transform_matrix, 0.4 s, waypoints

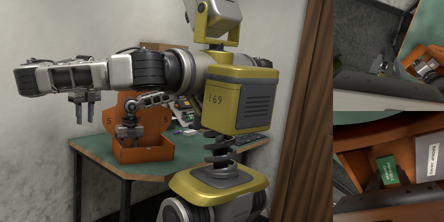R 448 44 820, 1 0 -100, -19 -98 0, 43. L 452 232 977, -1 -2 -100, 23 -97 1, 36. Base. Camera -542 572 1257, 79 -57 -21, -57 -82 8
right matrix: 0.981 -0.192 0.012 0.448 -0.192 -0.981 -0.002 0.044 0.012 0.000 -1.000 0.820; gripper: 0.043
left matrix: 0.972 0.234 -0.006 0.452 0.234 -0.972 -0.015 0.232 -0.009 0.013 -1.000 0.977; gripper: 0.036
base: 0.000 0.000 0.000

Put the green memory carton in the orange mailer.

right matrix: 0.980 -0.200 0.012 0.448 -0.200 -0.980 -0.002 0.044 0.012 0.000 -1.000 0.817; gripper: 0.059
